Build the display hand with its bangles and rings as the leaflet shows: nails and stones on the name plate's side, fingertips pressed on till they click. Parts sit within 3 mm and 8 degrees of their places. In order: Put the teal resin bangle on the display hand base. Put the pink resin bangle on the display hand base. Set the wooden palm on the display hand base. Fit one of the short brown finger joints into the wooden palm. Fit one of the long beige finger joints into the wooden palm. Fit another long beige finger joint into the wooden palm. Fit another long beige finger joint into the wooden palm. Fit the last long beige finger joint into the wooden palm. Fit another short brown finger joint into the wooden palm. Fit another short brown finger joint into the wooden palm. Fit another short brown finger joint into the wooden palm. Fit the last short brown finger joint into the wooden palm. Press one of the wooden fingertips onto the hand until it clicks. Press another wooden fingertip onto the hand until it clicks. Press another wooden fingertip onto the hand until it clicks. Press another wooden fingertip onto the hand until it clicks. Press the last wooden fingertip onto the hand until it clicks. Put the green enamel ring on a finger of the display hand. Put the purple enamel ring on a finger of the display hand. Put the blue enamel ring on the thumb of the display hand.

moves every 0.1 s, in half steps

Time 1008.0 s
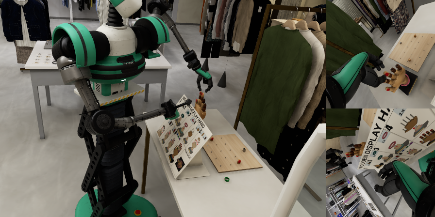C529 R531669563487497599544589509028t515525624i521569625m504568625r488569622l472571609e454644465 L580666616505600498403506523021t515471624i524435625m507435625r490459564l479461559e500557639

L500492498r500500502
L502488496500498500500r500501501
L510498483500494500500r500501501
L519516466502490500500
L532534443500484500500
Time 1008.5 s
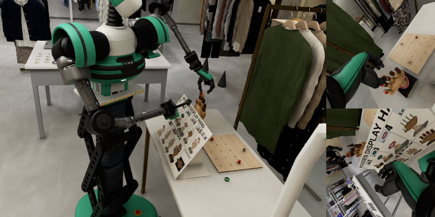C529 R531669563487497599544589509028t515525624i521569625m504568625r488569622l472571609e454644465 L582667611505600499402505518028t515475624i524432625m507431625r490460566l479460560e502558639

L543544430500480500500e563560512
L548550418500476500500
L550552416502476500500
L548552414502476498500
L548552414502476498500
